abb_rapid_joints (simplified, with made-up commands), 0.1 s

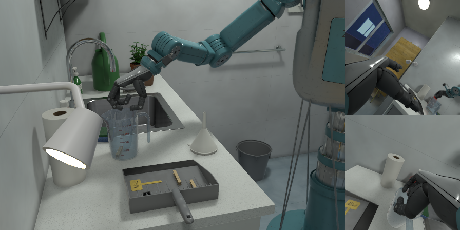R joints 18 45 6 87 19 -66 61, 526 -569 151, 32 9 -94, 50 -86 9, 8, tips 18 31 106, 18 64 107, 6 44 74. L joints 7 40 -44 106 17 21 91, 394 54 187, 8 -100 0, -96 -8 -25, 96, tips 15 12 123, 21 -106 124, 4 -106 125. Torso joints 355. Camera 1185 -70 460, -82 -44 -36, -47 88 -1
T_ROB_R: MoveAbsJ [18.3,44.9,5.7,87.2,18.6,-66.4,61.3], v10, fine, tool0;
T_ROB_R: g_MoveTo 8.1;
T_ROB_R: Set_thumb [17.8,30.6,105.9];
T_ROB_R: Set_index [17.7,64.0,107.2];
T_ROB_R: Set_middle [6.3,43.5,73.8];
T_ROB_L: MoveAbsJ [7.0,40.0,-44.1,106.1,17.0,20.5,90.6], v10, fine, tool0;
T_ROB_L: g_MoveTo 96.0;
T_ROB_L: Set_thumb [15.2,11.9,123.1];
T_ROB_L: Set_index [21.2,-105.6,124.3];
T_ROB_L: Set_middle [4.1,-106.1,125.3];
Set_torso [354.5];

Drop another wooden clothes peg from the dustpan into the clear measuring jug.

T_ROB_R: MoveAbsJ [21.0,41.4,1.5,87.6,17.2,-66.8,60.7], v300, fine, tool0;
T_ROB_R: g_MoveTo 5.0;
T_ROB_R: Set_thumb [17.8,33.6,104.9];
T_ROB_R: Set_index [18.7,60.0,106.2];
T_ROB_R: Set_middle [6.3,43.5,71.8];
T_ROB_L: MoveAbsJ [6.9,40.0,-44.1,106.2,17.0,20.5,90.5], v10, fine, tool0;
